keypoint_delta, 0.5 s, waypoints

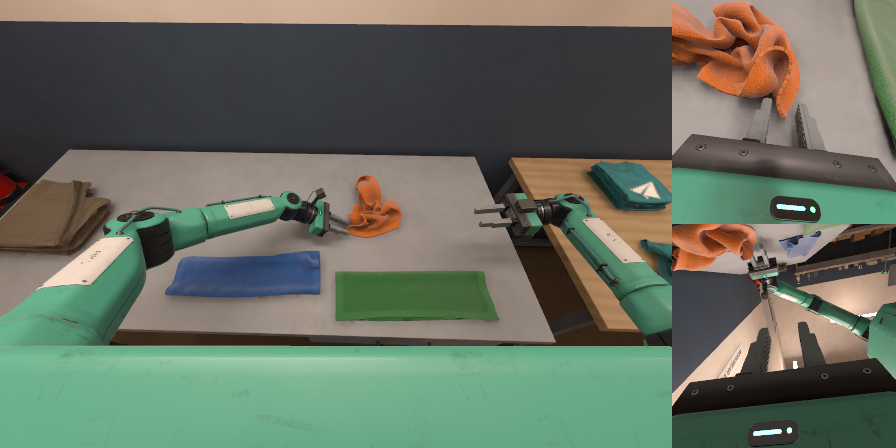R 397 548 414, -99 14 1, -1 0 -100, 34. L 28 706 490, 85 53 -1, 0 -1 -100, 30. Base. Head 0 54. Camera 1538, 0 81 58, 100 0 0

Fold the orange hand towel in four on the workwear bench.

R500500500 L517509501500500501499500501 B500500500
